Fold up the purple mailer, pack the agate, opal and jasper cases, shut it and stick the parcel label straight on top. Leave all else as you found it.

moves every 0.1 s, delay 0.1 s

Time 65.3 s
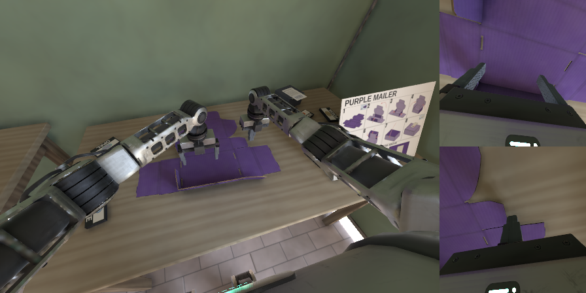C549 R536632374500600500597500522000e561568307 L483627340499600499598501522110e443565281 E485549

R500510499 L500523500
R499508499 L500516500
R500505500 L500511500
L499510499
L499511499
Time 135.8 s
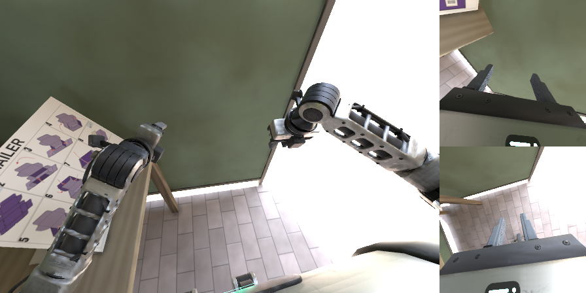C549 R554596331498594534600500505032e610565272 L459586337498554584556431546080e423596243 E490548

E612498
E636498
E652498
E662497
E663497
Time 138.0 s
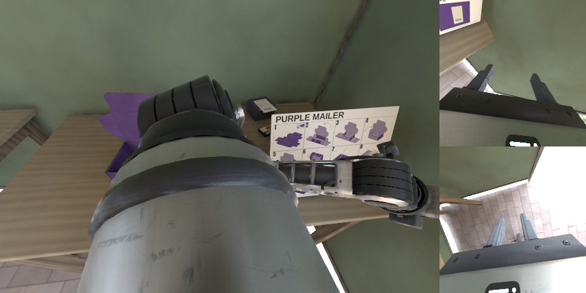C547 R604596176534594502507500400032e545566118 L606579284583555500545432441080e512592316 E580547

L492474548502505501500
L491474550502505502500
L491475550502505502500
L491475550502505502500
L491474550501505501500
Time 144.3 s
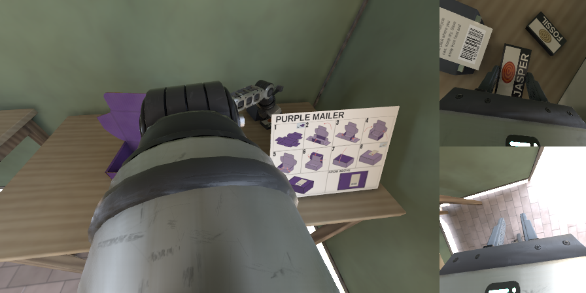C547 R604596176534594502507500400032e545566118 L566623403541588521546500411056e489570345 E580547

hold
L502485494498504497500
L505470487495508494500
L506459483492510492500
L507454479490512491500
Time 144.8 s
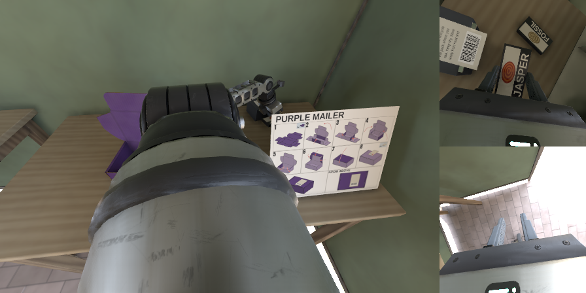C547 R604596176534594502506500400032e545566118 L568612399549586511537491407056e486568346 E580547

L508447477489514490500
L508442475488515490500
L508440474488516489500
L508439473488516488500
L508439473487515488500
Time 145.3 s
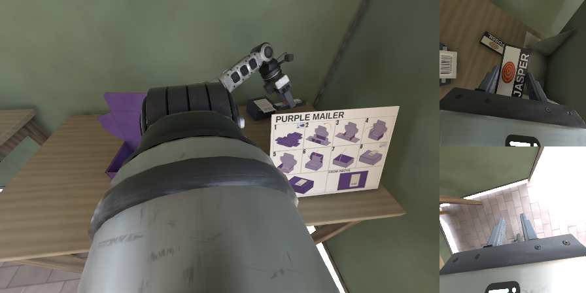C547 R604596176534594502506500400032e545566118 L572581385564574478506466406056e487561350 E580547

L507440473487515489500
L507444471488513492500
L507451467490510495500
L507460461491505500500
L508469456492501505500
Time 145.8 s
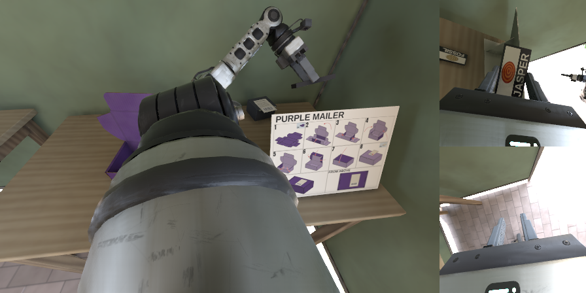C547 R604596176534594502506500400032e545566118 L575553368564559451483448416056e493555353 E580547

L509478450493496510500e498494502
L509485445494493515500
L509489442495491517500
L510491442495490518500
L509493446496490517500
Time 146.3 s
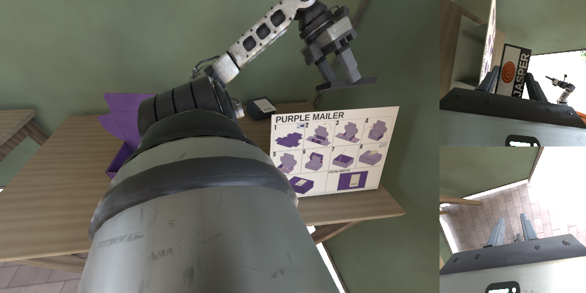C547 R604596176534594502506500400032e545566118 L580544338553570452510439421056e493548355 E580547

L507493451496491515500e521486503
L507493451496491515500e539501497
L509492446495491517500
L510492443496490517500
L510493442497490516500
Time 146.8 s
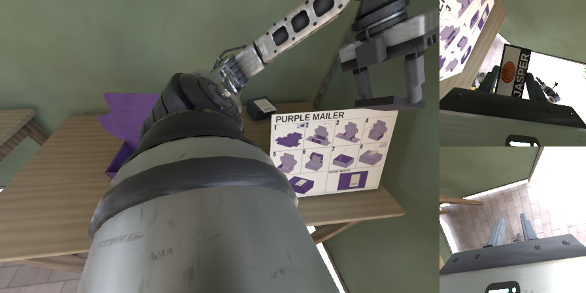C547 R604596176534594502506500400032e545566118 L584541309537581455542442430056e514545353 E580547

L511496443498490513500e550492482
L513503446501490508500e539486484
L515512449505490502500e532489484
L518521453509491496500
L521528456512492490500
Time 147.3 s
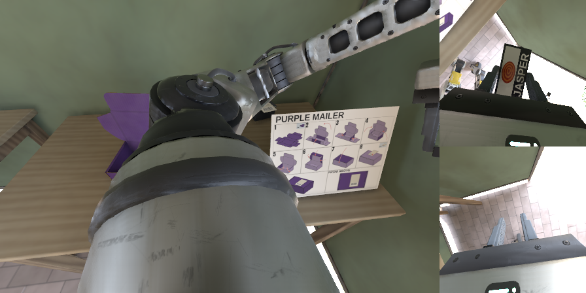C547 R604596176534594502506500400032e545566118 L593547278537588471560453435056e536541342 E580547

L523533459516493486500
L524535461518493484500
L523534462517494483500
L520531466516495484500
L517526472513495487500
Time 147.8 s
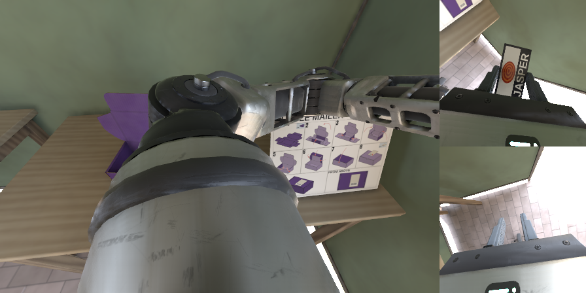C547 R604596176534594502506500400032e545566118 L603563259561579500555458428056e553545324 E580547

L513520478510496490500
L509515485507497493500
L505509492504499496500
L502503497
hold
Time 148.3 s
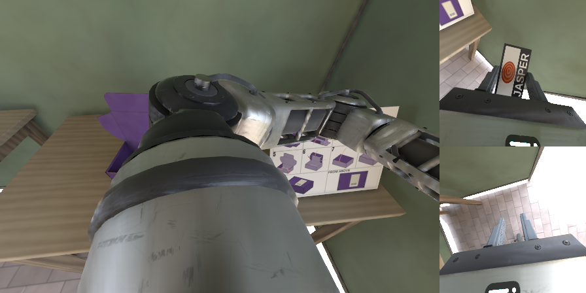C547 R604596176534594502507500400032e545566118 L607570251570571512554460426056e558547314 E580547

hold
hold
hold
B496500505
B489500514
B481500524
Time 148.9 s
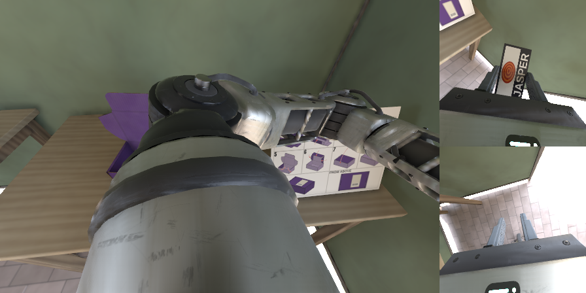C547 R604597176534594502507500400032e545566118 L607570251569571512554460426056e557547314 E579547

R499499501 B474499534
L499500501 B466498544
L499500501500499500500 B460498553
B454498560
B449497566
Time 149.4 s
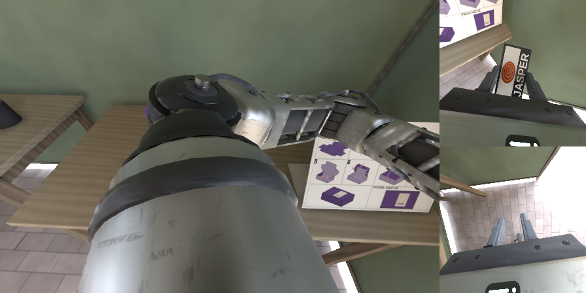C547 R604596176534594502506500400032e545566119 L607570252569571512554460426056e558547314 E580547

R500500501 B445496572
B443496576
B441496578
B440496579
B440495579
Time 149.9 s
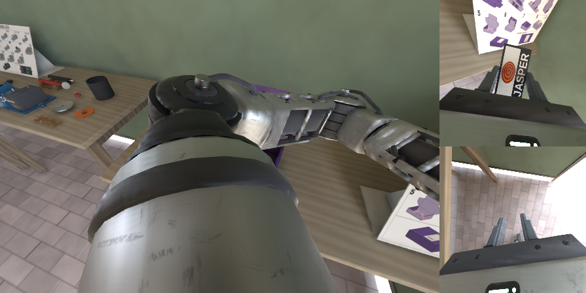C547 R604596176534594502506500400032e545566119 L607570252569571512554459426056e558547314 E580547

L500499500 B441495577
B444496574
B448497569
B452497564
L501501499501500500500 B457498557
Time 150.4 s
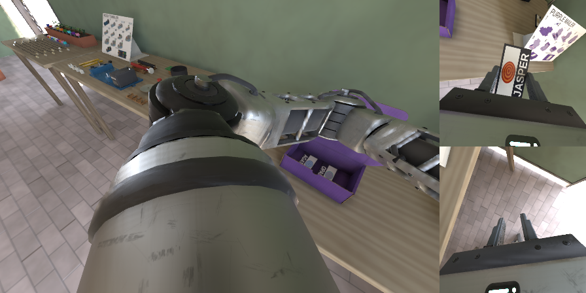C547 R604596176534594502506500400032e546566119 L607569252569571512554459426056e558547314 E580547

R500500499 B463498549
B470499540
L501500499 B477499530
R500500499 B485500520
B493500509
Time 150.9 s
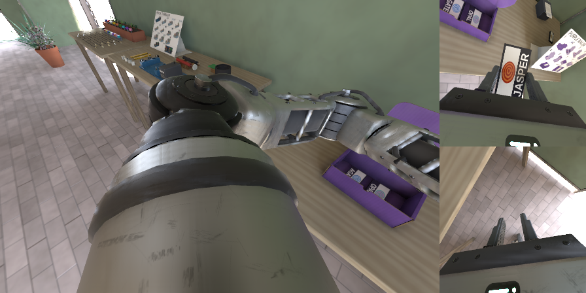C547 R604596176534594502506500400032e545566118 L608569252570571512554460426056e559547314 E580547

R501501499 L501500499 B502500507
B511500515
B521501529
L501501502 B530501542
R501500502 B538502553
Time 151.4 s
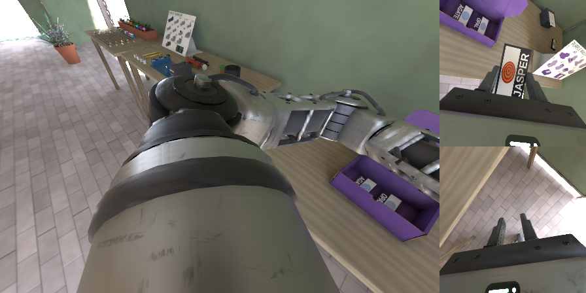C547 R604596176534594502506500400032e545566118 L608569251570571513554460426056e559547314 E580547

L501501501 B544503562
B549503569
R501500501 B551503573
L500500501 B551504574
B550504571
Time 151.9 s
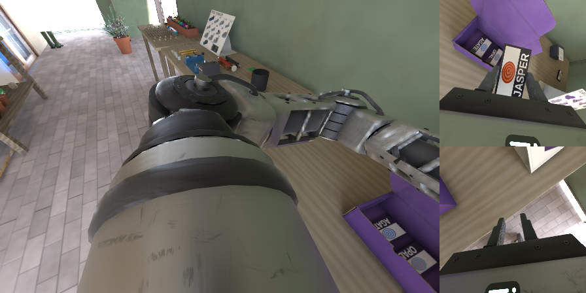C547 R604596176534594502506500400032e545566119 L607570252569571513554460426056e558547314 E580547

B547503567
B542502560
B535502550
L499499499 B527501538
B517500525
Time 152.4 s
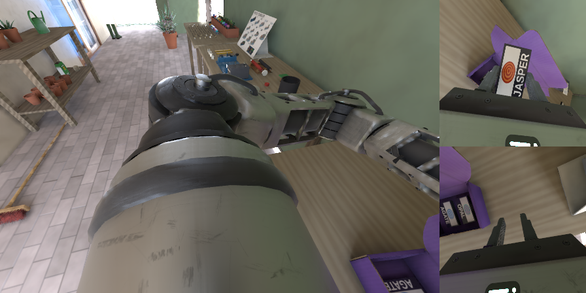C547 R604596176534594502506500400032e543566118 L607570252569571512554460426056e558547313 E580547

R498500499 B508500511
R498499498 L499499498
hold
hold
R500501500 L500500500
